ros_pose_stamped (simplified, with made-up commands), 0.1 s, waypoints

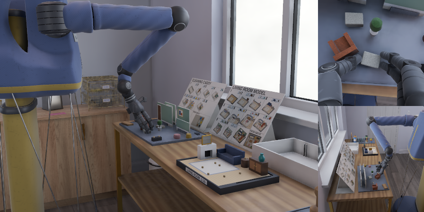R 509 66 34, 44 4 -90, 27 -96 9, 46, tips 0 -36 177, 15 32 178, -15 34 178. Base. Camera 196 -1858 508, 19 96 -18, 98 -20 -2
pose: {position: {x: 0.5090, y: 0.0658, z: 0.0342}, orientation: {x: 0.964, y: 0.144, z: 0.225, w: 0.014}}
gripper: {position: 0.0463}
thumb: {thumb_x: 0.0000, thumb_y: -0.0360, thumb_z: 0.1765}
index: {index_x: 0.0152, index_y: 0.0322, index_z: 0.1778}
middle: {middle_x: -0.0152, middle_y: 0.0335, middle_z: 0.1781}
base: {forward: 0.0000, left: 0.0000, turn_left: 0.000}

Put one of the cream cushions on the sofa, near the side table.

pose: {position: {x: 0.5102, y: 0.0649, z: 0.0317}, orientation: {x: 0.964, y: 0.145, z: 0.222, w: 0.022}}
gripper: {position: 0.0311}
thumb: {thumb_x: 0.0000, thumb_y: -0.0310, thumb_z: 0.1755}
index: {index_x: 0.0152, index_y: 0.0302, index_z: 0.1768}
middle: {middle_x: -0.0152, middle_y: 0.0305, middle_z: 0.1771}
base: {forward: 0.0001, left: 0.0006, turn_left: 0.000}
